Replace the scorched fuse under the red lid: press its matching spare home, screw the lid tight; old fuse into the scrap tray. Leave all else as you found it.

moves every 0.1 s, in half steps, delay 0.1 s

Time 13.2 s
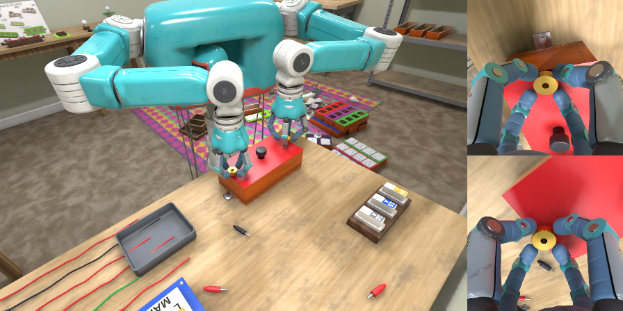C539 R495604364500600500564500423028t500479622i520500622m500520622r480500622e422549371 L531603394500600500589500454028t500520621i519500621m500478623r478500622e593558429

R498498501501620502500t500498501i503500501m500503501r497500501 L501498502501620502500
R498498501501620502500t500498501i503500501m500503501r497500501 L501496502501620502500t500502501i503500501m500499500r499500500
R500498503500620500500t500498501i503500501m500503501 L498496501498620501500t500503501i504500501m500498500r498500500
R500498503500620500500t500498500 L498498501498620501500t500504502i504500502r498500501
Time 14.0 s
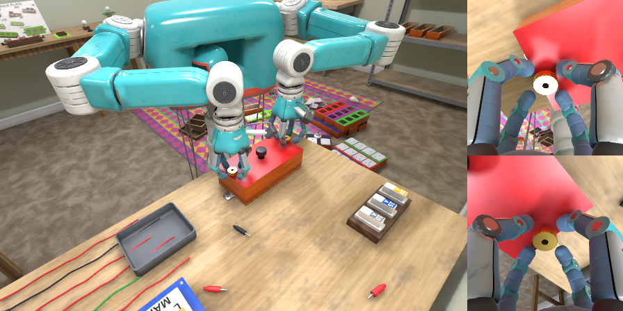C539 R495604364500600500412500453035t500476623i524500623m500524623r476500623e422550371 L531603394500600500437500423034t500524623i524500623m500476623r476500623e594554429

R498498501500620500500 L500498503500620500500
R498496501500620500500 L501498502500620500500m500499501
R498496501501620502500 L501496502500620500500
R500496500501620502500 L500496500500620500500
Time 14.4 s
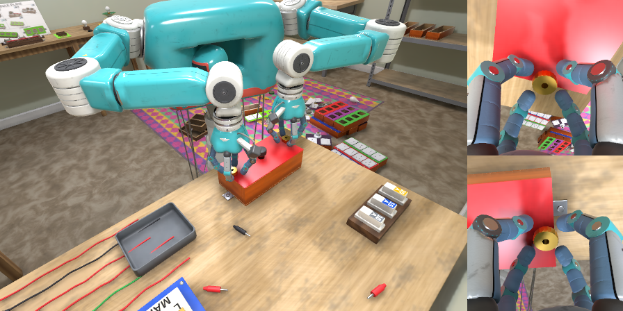C539 R495604364500600500408500538035t500475623i524500623m500524623r476500623e422550371 L531603394500600500400500500035t500524623i524500623m500475623r476500623e594553428

R501498502500620500500 L498498501501620502500
R500498503498620501500 L498498501501620502500
R500498503500620500500 L500498503501620502500
R500496503500620500500 L500496503500620500500
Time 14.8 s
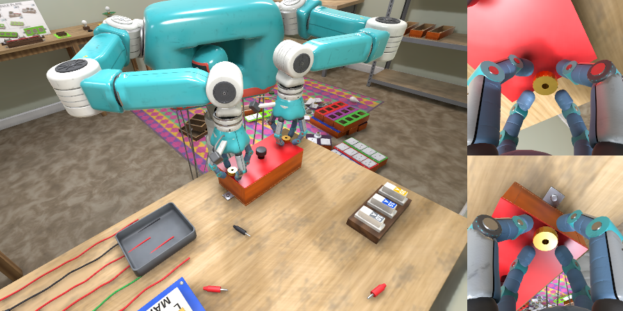C539 R495604364500600500471500596035t500475623i524500623m500524623r476500623e422551371 L531603394500600500437500577035t500524623i524500623m500475624r476500623e594552428

R498496501501622502500e498512501 L500496503498620501500
R498498501501620502500 L498498501501620502500
R501500502501620502500 L501498502501620502500
R501496502500618500500 L498498501500618500500
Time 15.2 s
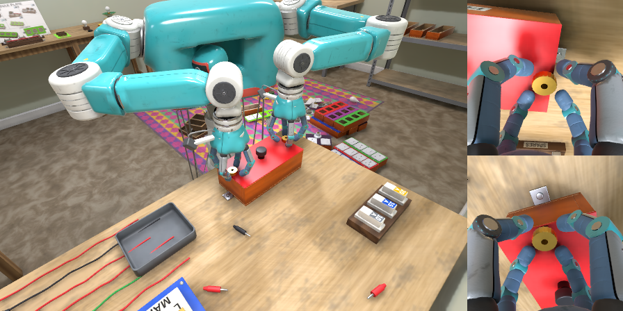C539 R495604364500600500556500583035t500475623i524500623m500524623r476500623e422553371 L531603394500600500520500598035t500524623i524500623m500475624r476500623e594551428

R500496503500612500500 L500498503500610500500
R498498501500596500500 L498496501500596500500
R498498501501558502500 L500496500500558500500
L500498500500522500500
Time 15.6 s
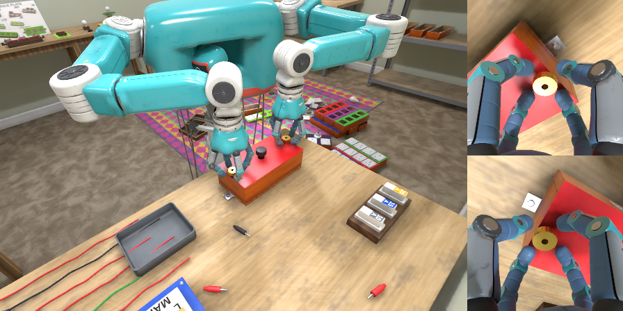C539 R495604364500600500595500531035t500475623i524500623m500524623r476500623e422554372 L531603394500600500575500566035t500524623i524500623m500475624r476500623e594550428

R500496503500504500500 L500498503
hold
hold
R500498500500496500500t500504500i496500500m500496500r503500500 L500496500500496500500t500496500i496500500m500505500r505500500
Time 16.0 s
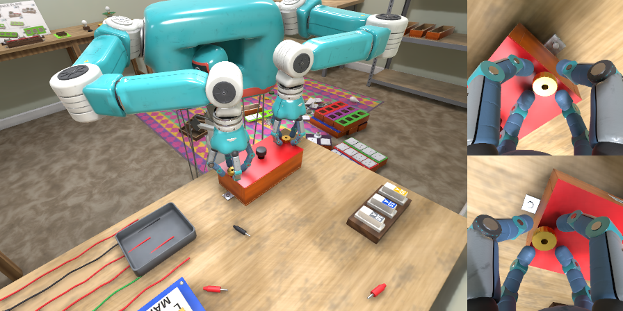C539 R495604364500600500596500529035t500475623i524500623m500524623r476500623e422554372 L531603394500600500577500564035t500524623i524500623m500475624r476500623e594550428

R500498500500494500500t500511500i490500500m500490500r510500500 L500496500500494500500t500495500i490500500m500511500
R500498503500490500500t500508497i487500495m500487495r512500496 L498498501500490500500t500495500m500506500r506500500
R500496503498480501500t500502500i497500500m500498500r502500500 L500498503500480500500t500495500i495500500m500507499r506500500
R500496503500448500500t500503499i497500499m500497499r502500499 L500498503499450498500t500495500i500500499m500502499r506500500
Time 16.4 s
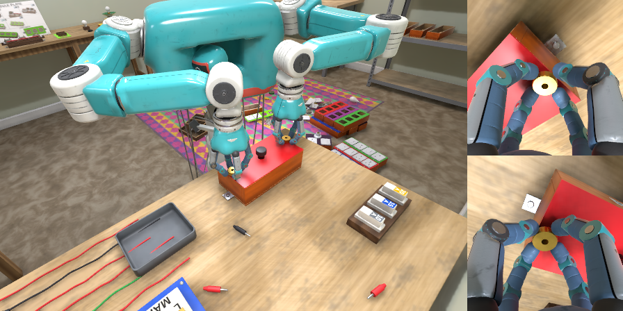C539 R495604364500600500593500537022t500482622i517500622m500517622r482500622e422554372 L531603394500600501571500570023t500518623i517500624m500482624r481500624e594550428

R500496503499416498500t500516492i478500488m500479488r521500488 L501496502499416498500t500494497i490500495m500511495r509500495
R498496501499394498500t500528481i463500471m500464472r536500472 L498498501500394500500t500483490i472500483m500528483r526500484
R500496500499386498500t500532475i459500461m500459462r541500462 L498498501500384500500t500479486i467500478m500533477r530500478
R501494502499382498500i460500463m500460463r540500463 L500496503499380498500
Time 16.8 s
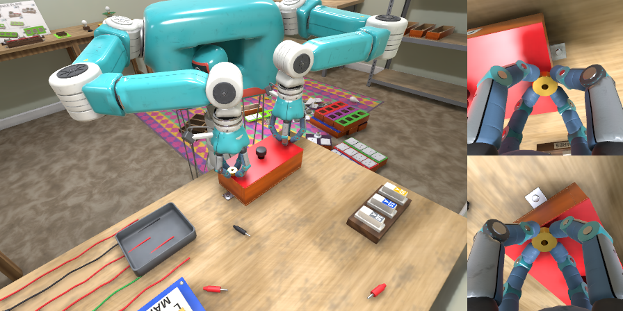C539 R495604364500600500545500589017t500484622i515500622m500515621r484500621e422553371 L530604394500600501507499600018t500516622i516500622m500484623r484500623e594551428

R501494502499380498500r539500464 L500496503499380498500i469500478m500532477r530500478
R501494502500378500500 L501494502499380498500t500479486i468500477m500533476
R501494502500380500500t500530477 L501494502500382500500i467500476m500533475r531500477
R501494502499380498500 L501496502500380500500t500477484i465500473m500535472r533500474
